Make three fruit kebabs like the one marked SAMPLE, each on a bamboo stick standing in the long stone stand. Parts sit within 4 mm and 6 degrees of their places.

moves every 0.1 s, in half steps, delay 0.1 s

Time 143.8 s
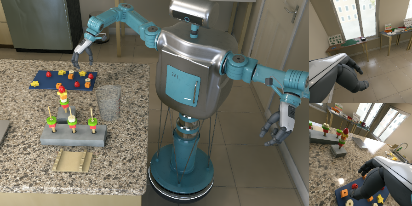C538 R411712595508599488416500445056t515511625i521581626m504582625e459670678 L600676429451587494487500599014t515473624i515433625m507456574e662672504

R496588557500508500500e542498525
R497582537e521502511
R500566522e508504503
R499542509502502499500
R499520503
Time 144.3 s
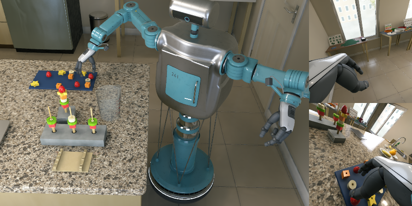C538 R411732606507599487414500449056t515511625i521581626m504582625e468670684 L600676429451587494487500599014t515473624i515433625m507456574e662672504

hold
R500502500
hold
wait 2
R499510496t501504500i500495500m500495500
R498524494501500502500
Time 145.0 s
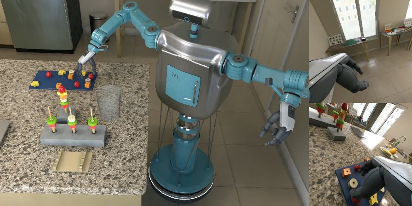C538 R411734606507599488414500450055t515511625i521581626m504582625e468670683 L600676429451587494487500599014t515473624i515433625m507456574e662672504

R498534494t500504500i500495500m500495500
R499536498t500504500i500494500m500495500
R500528500t500504500i500494500m500495500
R500520500t500504499i500493499m500495500
Rt500505499i500493499m500495500
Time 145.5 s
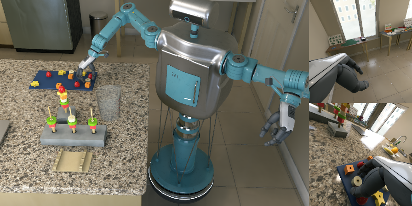C538 R410741605507599488414500450040t515517625i521572626m504573625e465671682 L600676429451587494487500599014t515473624i515433625m507456574e662672504

Rt500505500i500494500m500495500
Rt500504500m500495500
Rt500504500i500496500m500495500
Rt500505500i500494500m500495500
Rm500495500
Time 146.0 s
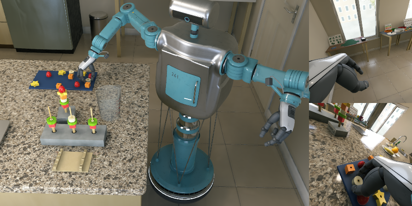C538 R410742605507599488414500450027t515523624i521564625m504566625e465672682 L600676429451587494487500599014t515473624i515433625m507456574e662672504

Rt500499500i499500500m500495500
Ri500501499m500495500
Rt500505499i500496499m500500499
Rt500510498i500493498m500500499
Rt500508499i500495500m500501500
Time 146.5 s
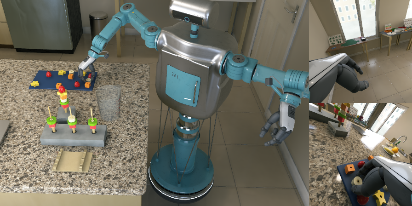C538 R410742605507599488414500450024t515523624i521562625m504562625e465672682 L600676429451587494487500599014t515473624i515433625m507456574e662672504

R500488500i500495499m500499500
R500466500
R503450486500498500500m500498499
R511442461500494500500t501506499e490502495
R518442435500490500500
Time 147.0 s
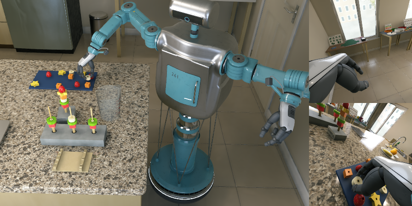C538 R411735603507599488414500449022t515525624i522562626m504562625e466670682 L600676429451587493487500599014t515473624i515433625m507456574e662672504

R521444417500488500500t501507499
R524446407500488500500
R526448402500488500500i499494499
R526450402500488500500i499494498
R526452402499486498500t501508498
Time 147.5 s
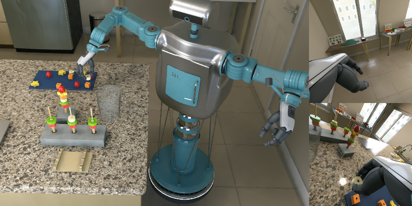C538 R417720580508599489420500440022t515525625i521562626m504562625e453673673 L600676429451587493487500599014t515473624i515433625m507456574e662672504

R525454400499486498500
R527456399498486501500
R527456399498486501500
R527458399500486500500
R527460397500486500500e457500390
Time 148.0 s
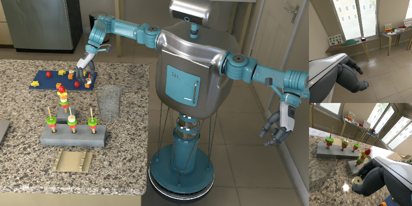C538 R424708554510599490428500430022t515525624i521562626m504562625e435676651 L600676429451587493487500599014t515473624i515433625m507456574e662672504

R527462397498486501500
R527462397498486501500
R527464397500486500500
R528464397500486500500
R528468397498486501500
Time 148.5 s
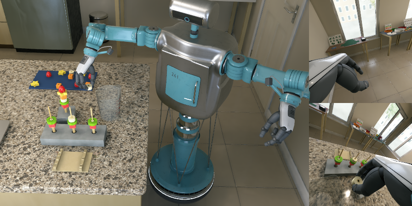C538 R430698527511599491438500422022t515525624i521562626m504562625e427675622 L600676429451587493487500599014t515473624i515433625m507456574e662672504

R528472395499486503500
R528476395498486501500e520478398
R527486399498486501500
R525498411498488501500
R518510435498492501500
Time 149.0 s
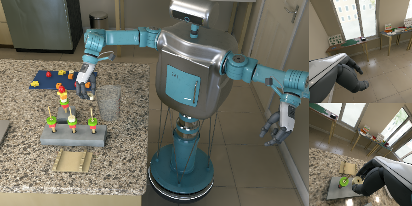C538 R437692500512599493448500415022t515525624i521562626m504562625e430671594 L600676429451587493487500599014t515473624i515433625m507456574e662672504

R508514467498496501500
R501510491
R498506501
hold
hold
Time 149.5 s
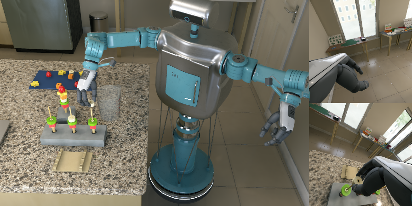C538 R439695494512599492450499413022t515525624i521562626m504562625e433672587 L600676429451587494487500599014t515473624i515433625m507456574e662672504

R500500500
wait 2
R499508498502500499500
R499516496
R499520496t502507499i499493498m500499500
R499516498
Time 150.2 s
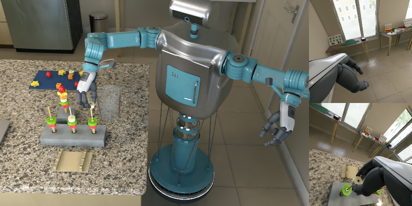C538 R439697493512599493450500413022t515525624i521562626m504562625e433672586 L600676429451587494487500599014t515473624i515433625m507456574e662672504

hold
hold
hold
R500526500
R500552500
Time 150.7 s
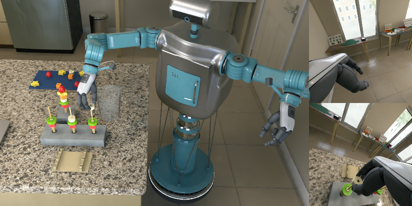C538 R439699493512599493450500413022t516525625i521562626m504562625e433673586 L600676429451587494487500599014t515473624i515433625m507456574e662672504

R498570501
R498570501
R500558500e498522505
R502538499e498514507
R500518500e499504503
